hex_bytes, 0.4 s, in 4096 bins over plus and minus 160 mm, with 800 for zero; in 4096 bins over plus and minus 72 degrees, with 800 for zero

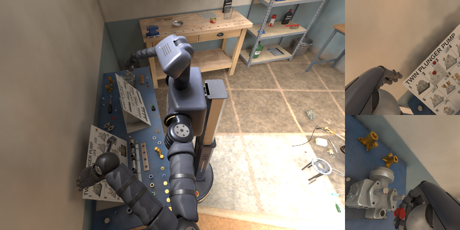R -422 914 1311, 9 92 38, -97 1 23, 9, tips 15 30 124, 15 64 125, 7 45 63, -10 43 56, -22 42 51. L -325 684 224, 0 100 0, 100 0 0, 96, tips 15 12 123, 21 -106 124, 4 -106 125, -13 -107 122, -28 -104 102. Base. Camera 1860, -3 77 63, 100 4 0

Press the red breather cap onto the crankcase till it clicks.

88380B958828804858FFF800800800800800800800800800800800800800800800800800800800800800000800800800800800800800800800800800800800800800800800800
